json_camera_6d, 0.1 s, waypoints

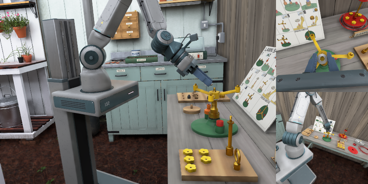R 256 -39 821, 75 66 -7, -32 26 -91, 26. Base. Camera 365, -7 -97 -25
{"arm": {"position": [0.256, -0.039, 0.821], "rotation": [0.583, -0.703, -0.407, -0.321, 0.261, -0.911], "gripper": 0.026}, "base": [0.000, 0.000, 0.000]}

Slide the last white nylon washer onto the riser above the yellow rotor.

{"arm": {"position": [0.265, -0.036, 0.818], "rotation": [0.586, -0.705, -0.401, -0.312, 0.261, -0.914], "gripper": 0.022}, "base": [0.000, 0.000, 0.000]}
